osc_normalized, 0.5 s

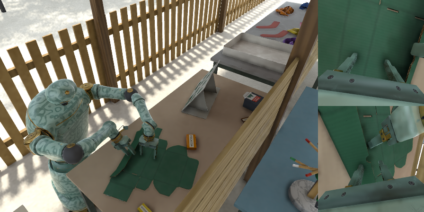R 566 -16 58, 57 0 -82, 82 0 57, 44. L 655 35 17, 1 -27 -96, -100 -2 0, 79. Base. Camera 1064 -775 1178, -28 71 -65, 94 35 -3

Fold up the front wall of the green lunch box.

[0.040, 0.002, -0.106, 0.000, 0.000, 0.000, 0.20, 0.000, 0.000, 0.000, 0.000, 0.000, 0.000, -0.45, 0.000, 0.000, 0.000]
